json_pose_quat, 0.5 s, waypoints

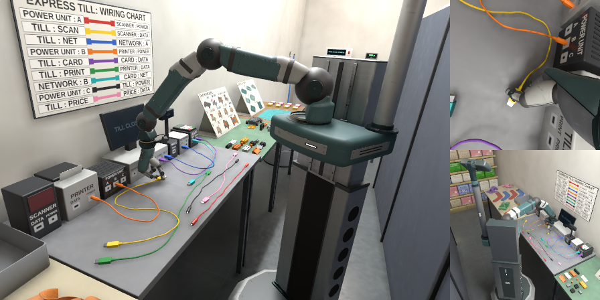R 426 -413 821, -60 -7 -80, 79 9 -60, 0, tips 51 44 118, 20 43 119, 5 37 70. Base. Camera 757 590 1343, -51 -78 -36, -85 53 5
{"arm": {"position": [0.426, -0.413, 0.821], "rotation": [0.209, -0.630, -0.709, 0.238], "gripper": 0.000, "thumb": [0.051, 0.044, 0.118], "index": [0.020, 0.043, 0.119], "middle": [0.005, 0.037, 0.070]}, "base": [0.000, 0.000, 0.000]}

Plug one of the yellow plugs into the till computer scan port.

{"arm": {"position": [0.413, -0.397, 0.831], "rotation": [0.210, -0.626, -0.712, 0.238], "thumb": [0.049, 0.045, 0.118], "index": [0.020, 0.042, 0.118]}}
